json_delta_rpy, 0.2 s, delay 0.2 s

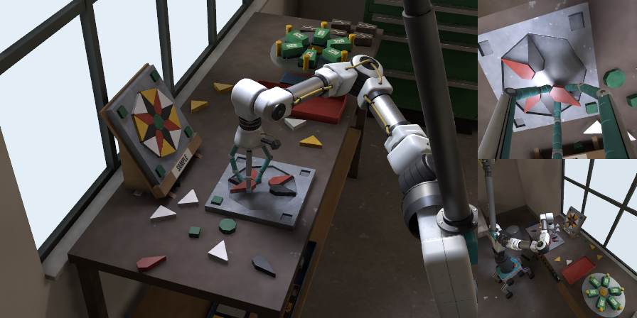R 571 -333 850, 0 0 -100, 83 55 0, 32, tips 0 -20 199, 20 13 200, -20 12 199. Base. Camera 425 999 1974, 10 -78 -61, -99 -12 -1

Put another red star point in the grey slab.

{"arm": {"position": {"x": -0.1, "y": -0.4, "z": -5.9}, "grip": 0.10}}
